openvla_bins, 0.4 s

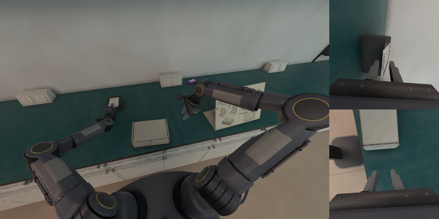R 120 34 677, -27 60 75, -13 -80 59, 33. L -424 -26 906, -19 -58 79, -4 -80 -60, 26. Base. Camera 741, 0 -66 -75

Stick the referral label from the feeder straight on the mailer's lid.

128 128 128 128 128 128 77 129 127 127 128 128 128 0 128 128 128
